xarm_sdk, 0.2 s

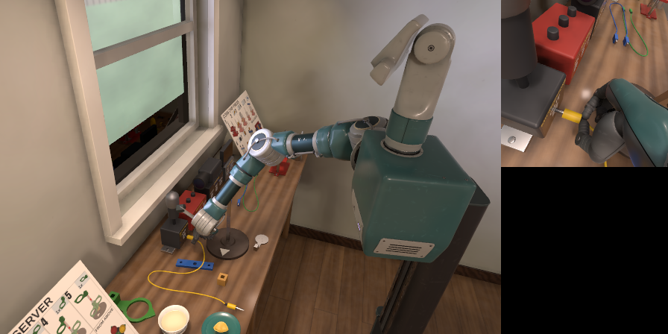R 561 -344 40, 36 2 -93, -24 -96 -11, 0, tips 17 36 106, 19 53 108, 7 45 64, -10 41 58, -22 41 53. Base. Camera 312 648 1006, 5 -85 -52, -99 -9 6
arm.set_servo_cartesian([561.0, -344.2, 39.9, -173.3, -20.3, -16.2])
arm.set_gripper_position(0)
arm.move_thumb(17.1, 36.3, 106.0)
arm.move_index(19.0, 52.8, 107.5)
arm.move_middle(6.6, 44.5, 64.1)
arm.move_ring(-10.3, 41.4, 57.9)
arm.move_little(-21.8, 41.5, 52.7)
base.move(0.0, 0.0, 0.0)

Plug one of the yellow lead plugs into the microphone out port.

arm.set_servo_cartesian([574.1, -346.0, 41.1, -173.2, -20.4, -16.3])
arm.move_thumb(17.5, 40.3, 103.8)
arm.move_index(19.7, 48.9, 105.5)
arm.move_middle(6.6, 44.5, 64.0)
arm.move_ring(-10.5, 41.6, 57.8)
arm.move_little(-21.1, 40.6, 53.2)
base.move(-0.2, 0.0, 0.0)
